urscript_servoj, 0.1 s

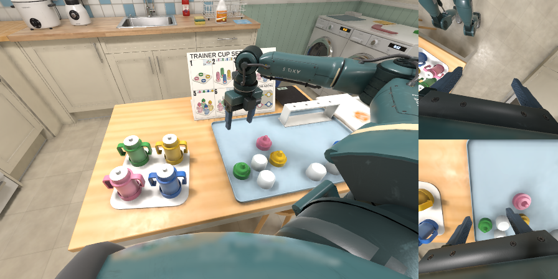R joints 86 71 -88 102 -91 89 37, 437 -376 146, -1 1 -100, -11 -99 -1, 77. L joints 22 109 14 123 -53 108 -142, 262 361 372, 0 0 -100, 0 100 0, 110. Torso joints 345. Base. Head -32 45. Camera 98 -43 525, 60 -37 -71, -53 -85 0
servoj([1.5088, 1.2335, -1.5437, 1.7732, -1.5829, 1.5453, 0.6446]) # right
rq_move(77) # right
servoj([0.3775, 1.9064, 0.2391, 2.1480, -0.9335, 1.8823, -2.4852]) # left
rq_move(0) # left
set_torso([0.345])
set_base([0.000, 0.000, 0.0000])
set_head([-0.5543, 0.7870])

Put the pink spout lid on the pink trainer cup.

servoj([1.4707, 1.3763, -1.5399, 1.7560, -1.5885, 1.5136, 0.3539]) # right
servoj([0.3760, 1.9082, 0.2401, 2.1484, -0.9333, 1.8814, -2.4851]) # left
set_base([0.000, 0.000, 0.0001])
